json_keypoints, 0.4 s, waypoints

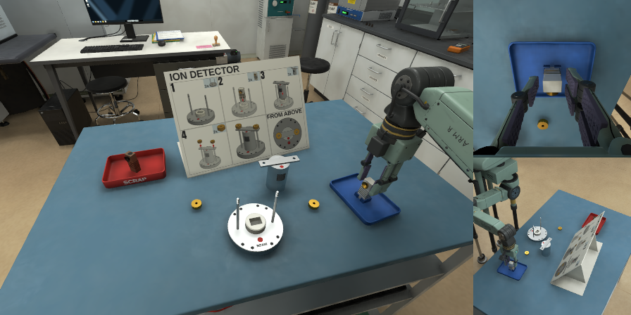R 593 -408 71, 0 0 -100, -98 -20 0, 40. Base. Head -9 40. Camera 240 -13 489, 76 -11 -64, -15 -99 0
{"arm": {"points": [593.1, -407.6, 190.5, 622.2, -402.0, 70.4, 563.1, -414.0, 70.7]}, "base": [0.0, 0.0, 0.000], "head": [-0.151, 0.699]}

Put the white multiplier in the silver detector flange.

{"arm": {"points": [593.0, -407.6, 187.4, 622.2, -402.1, 67.3, 563.0, -413.5, 67.5]}, "base": [0.2, 0.4, 0.000], "head": [-0.149, 0.699]}
